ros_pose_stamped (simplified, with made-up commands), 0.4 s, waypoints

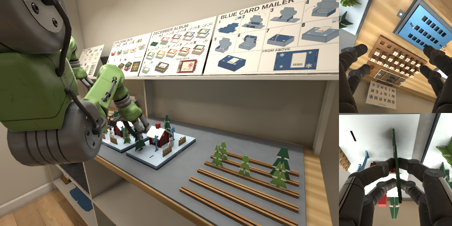R 429 31 94, 40 -2 -92, 0 100 -3, 0, tips 19 -4 145, 18 7 146, -18 5 145, -18 -4 145. L 412 466 235, 16 13 -98, -53 85 2, 85, tips 18 50 147, 18 -51 146, -18 -51 146, -18 51 146. Base. Camera 36 -446 348, 75 61 -27, 62 -78 -5
right_pose: {position: {x: 0.4288, y: 0.0305, z: 0.0944}, orientation: {x: -0.003, y: 0.979, z: -0.013, w: 0.205}}
right_gripper: {position: 0.0000}
right_thumb: {thumb_x: 0.0185, thumb_y: -0.0045, thumb_z: 0.1452}
right_index: {index_x: 0.0184, index_y: 0.0073, index_z: 0.1461}
right_middle: {middle_x: -0.0184, middle_y: 0.0049, middle_z: 0.1449}
right_ring: {ring_x: -0.0184, ring_y: -0.0042, ring_z: 0.1451}
left_pose: {position: {x: 0.4122, y: 0.4661, z: 0.2346}, orientation: {x: -0.273, y: 0.956, z: 0.040, w: 0.098}}
left_gripper: {position: 0.0850}
left_thumb: {thumb_x: 0.0182, thumb_y: 0.0503, thumb_z: 0.1468}
left_index: {index_x: 0.0184, index_y: -0.0508, index_z: 0.1464}
left_middle: {middle_x: -0.0184, middle_y: -0.0508, middle_z: 0.1464}
left_ring: {ring_x: -0.0184, ring_y: 0.0507, ring_z: 0.1464}
base: {forward: 0.0000, left: 0.0000, turn_left: 0.000}

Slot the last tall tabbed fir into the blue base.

right_pose: {position: {x: 0.4281, y: 0.0260, z: 0.0945}, orientation: {x: 0.000, y: 0.978, z: 0.000, w: 0.207}}
right_thumb: {thumb_x: 0.0188, thumb_y: 0.0247, thumb_z: 0.1251}
right_index: {index_x: 0.0174, index_y: -0.0365, index_z: 0.1112}
right_middle: {middle_x: -0.0184, middle_y: -0.0341, middle_z: 0.1130}
right_ring: {ring_x: -0.0184, ring_y: 0.0362, ring_z: 0.1118}
left_pose: {position: {x: 0.4120, y: 0.4655, z: 0.2350}, orientation: {x: -0.273, y: 0.956, z: 0.040, w: 0.098}}
left_gripper: {position: 0.0845}
left_thumb: {thumb_x: 0.0180, thumb_y: 0.0495, thumb_z: 0.1465}
left_index: {index_x: 0.0184, index_y: -0.0507, index_z: 0.1461}
left_middle: {middle_x: -0.0184, middle_y: -0.0507, middle_z: 0.1461}
left_ring: {ring_x: -0.0184, ring_y: 0.0507, ring_z: 0.1461}
